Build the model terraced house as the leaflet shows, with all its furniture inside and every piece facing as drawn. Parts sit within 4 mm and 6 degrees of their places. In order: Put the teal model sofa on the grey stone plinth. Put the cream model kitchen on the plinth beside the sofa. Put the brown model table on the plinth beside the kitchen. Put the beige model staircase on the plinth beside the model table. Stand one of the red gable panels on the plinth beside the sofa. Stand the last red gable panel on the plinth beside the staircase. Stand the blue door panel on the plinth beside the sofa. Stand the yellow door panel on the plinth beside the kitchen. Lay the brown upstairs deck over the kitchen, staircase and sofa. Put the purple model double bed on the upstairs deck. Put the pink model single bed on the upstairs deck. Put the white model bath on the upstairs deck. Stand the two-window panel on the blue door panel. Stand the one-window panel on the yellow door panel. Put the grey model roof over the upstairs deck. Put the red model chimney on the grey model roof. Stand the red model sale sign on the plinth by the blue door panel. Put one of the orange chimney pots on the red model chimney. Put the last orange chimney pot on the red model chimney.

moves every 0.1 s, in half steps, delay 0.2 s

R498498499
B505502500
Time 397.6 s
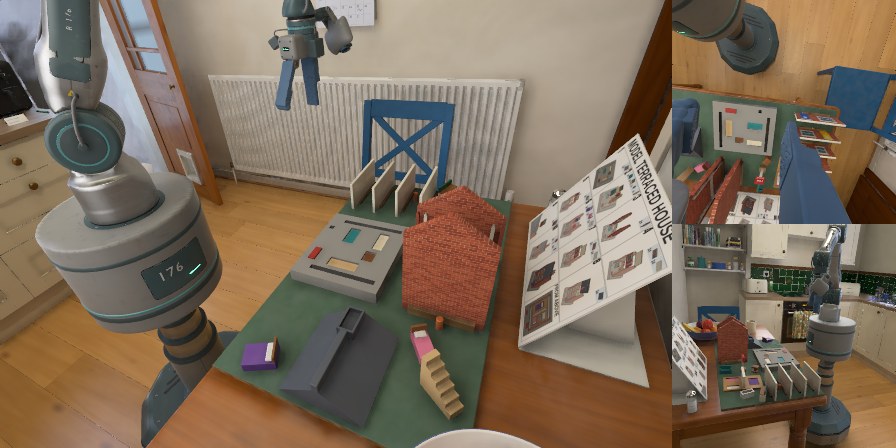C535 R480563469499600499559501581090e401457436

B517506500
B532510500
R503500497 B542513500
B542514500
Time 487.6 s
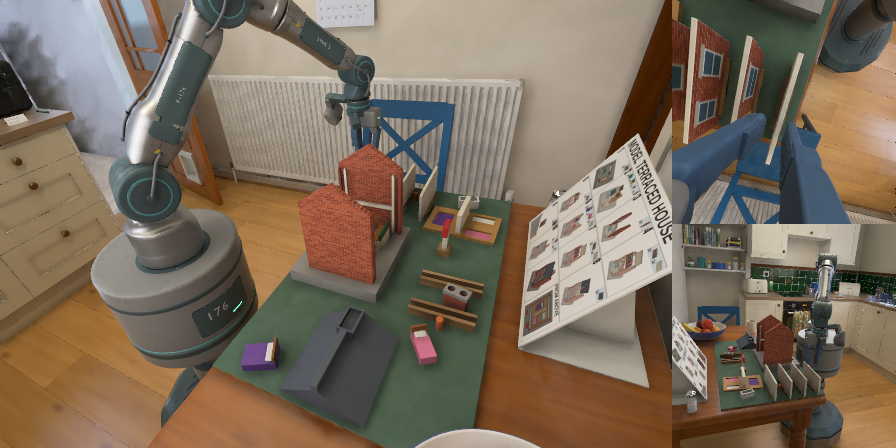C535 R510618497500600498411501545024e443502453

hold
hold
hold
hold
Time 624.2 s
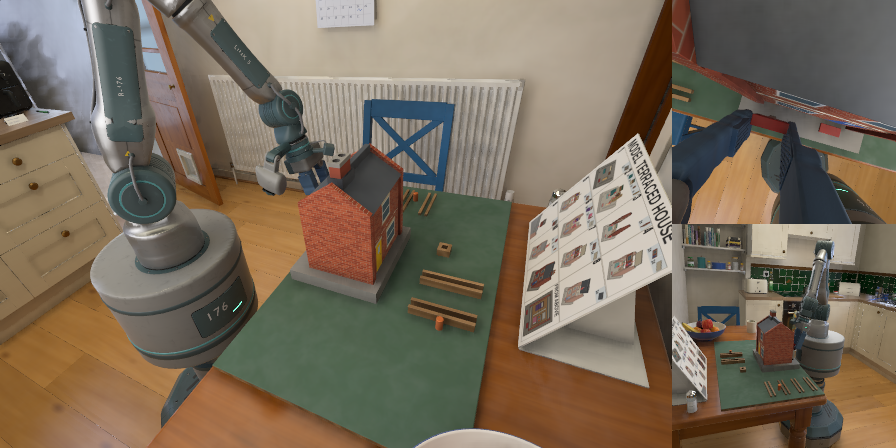C535 R481619439525596488456500410039e411482425

R498498499
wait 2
R497500501499500502500
R497502501
R497504501
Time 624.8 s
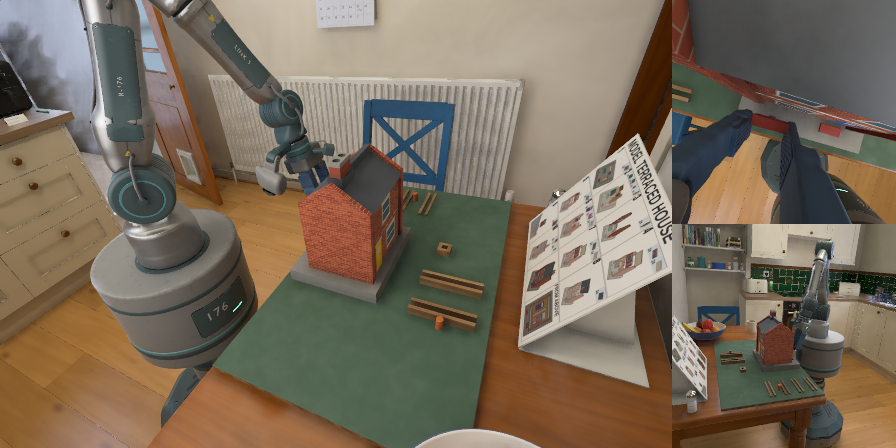C535 R481619439525596488456500410039e411482425

R496506500
R496506498
R498506499
R498506499
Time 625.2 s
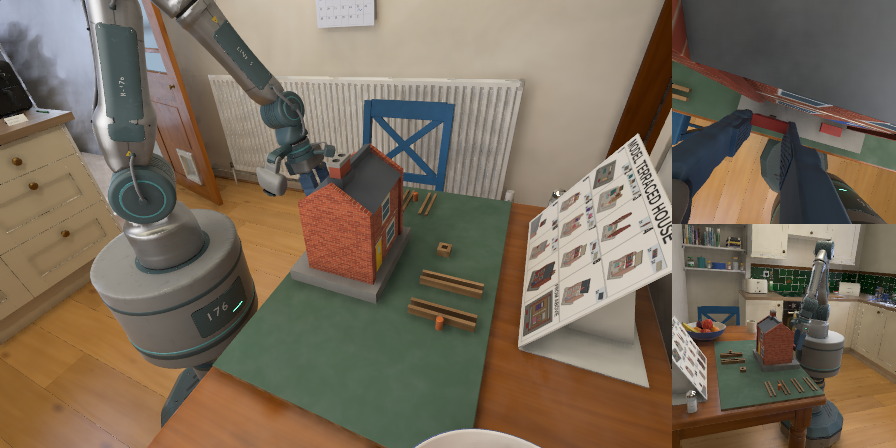C535 R481621439524596487456499410039e413482426

R497506501
hold
R498500499
hold
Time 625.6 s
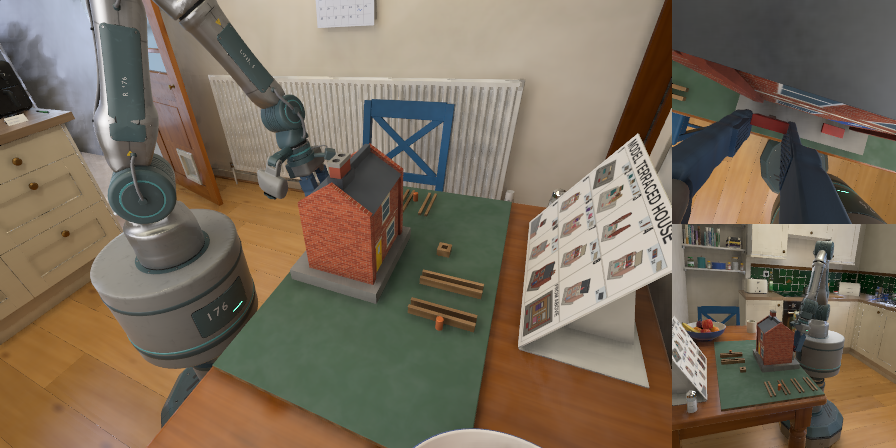C535 R481622439524596487456499410039e414482426

hold
R498500499
R498502499
R496508498
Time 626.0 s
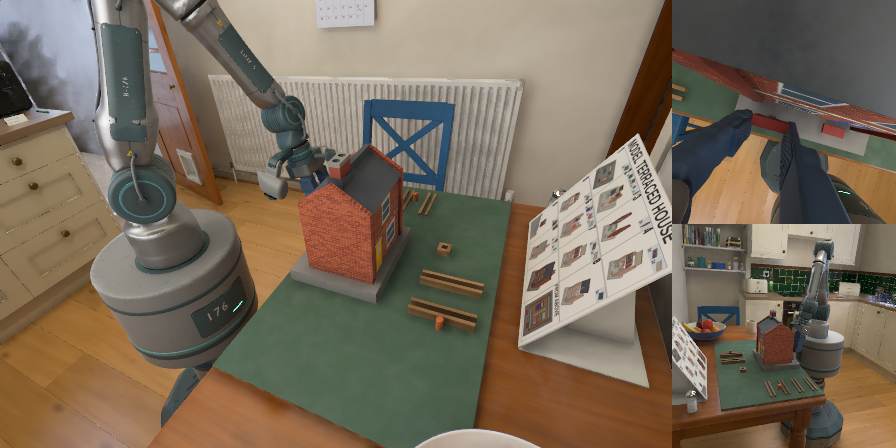C535 R481623439524596487456499410039e415483426

R496512500
R497510501
R498506499
R498502499
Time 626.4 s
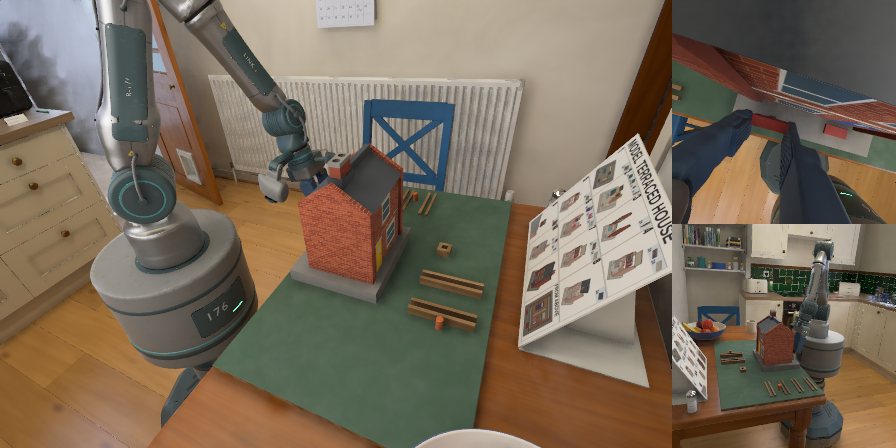C535 R481625439524596487456499410039e417483427

hold
hold
hold
hold
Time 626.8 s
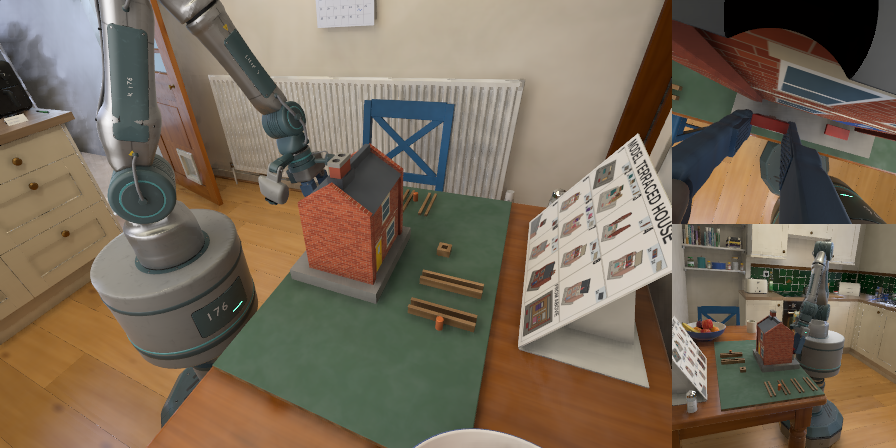C535 R481626439524596487456499410039e418483428

R498498499500500500514
R498498499500500500509
hold
hold
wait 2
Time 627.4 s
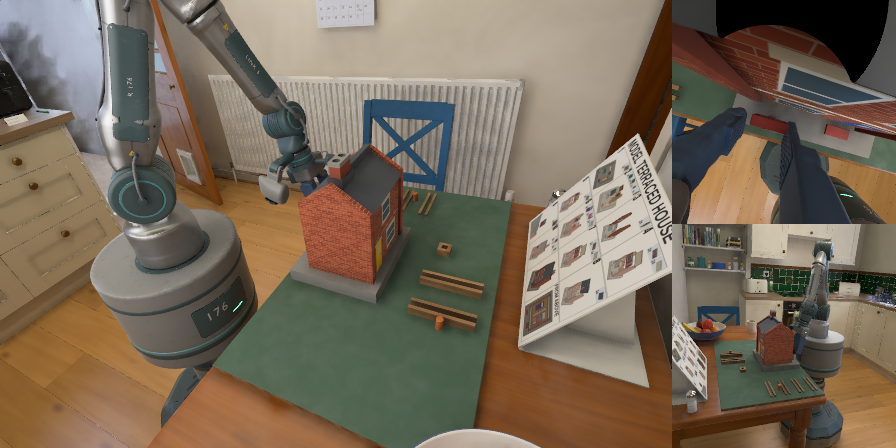C535 R481626439524596487456499410048e418483428

R496492500
R496482498
R496464498
R496444498
R496420498
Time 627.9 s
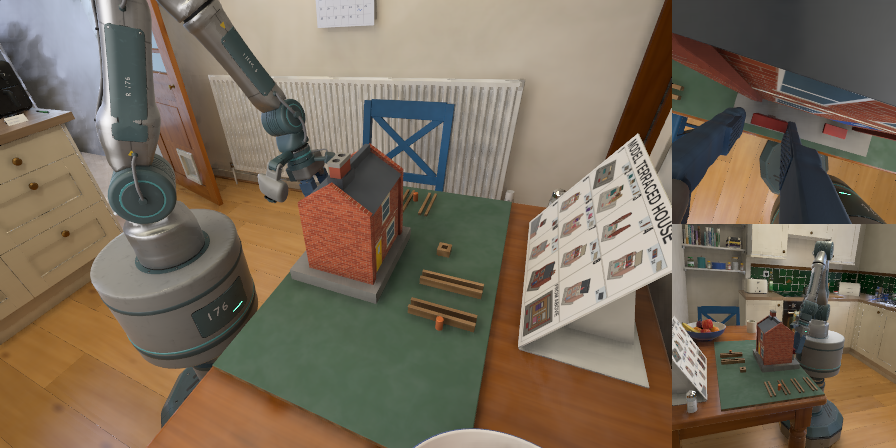C535 R481622439524596487456499410048e414482426

R498400499
R498384499
R498374499
R498368499500502500482
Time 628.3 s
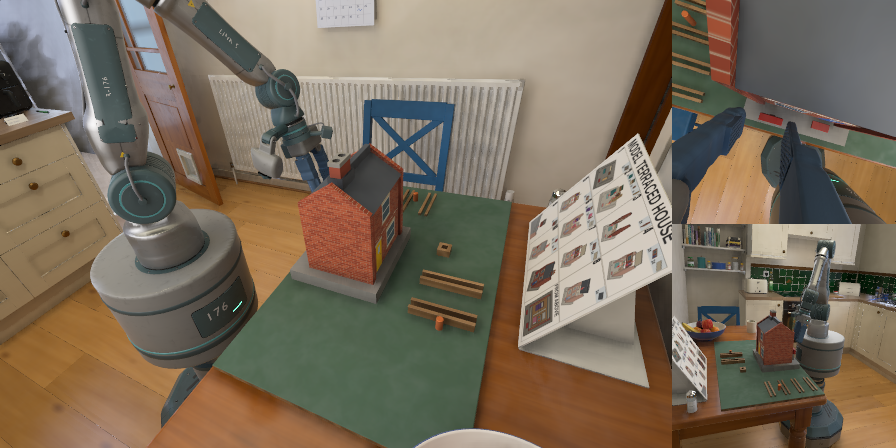C535 R481602438525596487456500410048e397479419

R499366497500506500500
R509376480501516503500
R528392451502530505500
R549418425504540506500
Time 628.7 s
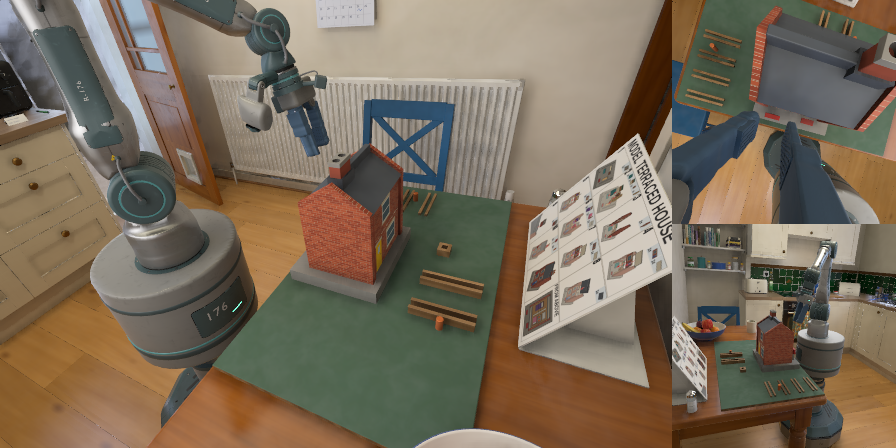C535 R481575437524596487451500413030e384479414

R562448405504546506500
R568474392504548506500
R570490387504548506500
R570498387505548504500
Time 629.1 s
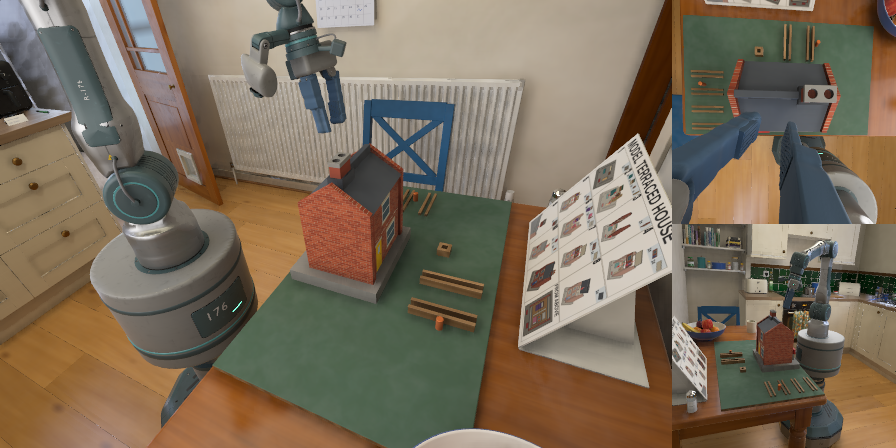C535 R493563419514598485427500432030e393479417

R572500388505548502500
R572502388505548502500
R570506387504548502500
R569516389504550502500
